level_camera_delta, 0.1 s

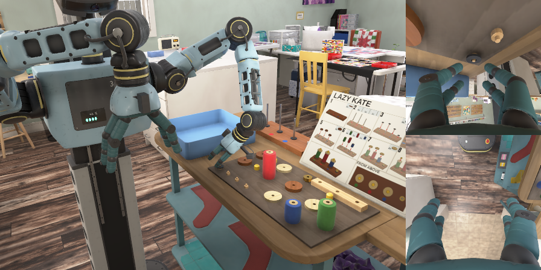R -128 254 557, 0 100 0, 85 0 53, 112, tips 19 -66 131, 19 66 131, -19 66 131, -19 -66 131. L 30 538 1098, -55 76 33, -51 0 -86, 36, tips 18 27 131, 19 -26 131, -19 -26 131, -19 25 131. Base. Camera 1408, -2 37 93, 100 5 0

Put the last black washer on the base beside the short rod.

R500500500 L501515500500500500501t500500500i500500500m500500500r500500500 B500500500
